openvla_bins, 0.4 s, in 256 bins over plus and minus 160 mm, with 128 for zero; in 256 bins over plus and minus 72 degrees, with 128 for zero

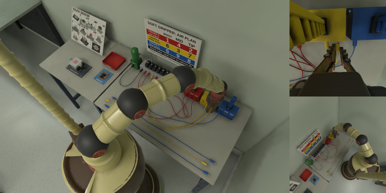R 447 91 1350, 9 52 85, 80 47 -37, 12. Base. Camera 2135, -9 -52 -85

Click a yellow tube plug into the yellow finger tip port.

135 119 131 128 128 128 0 128 128 128
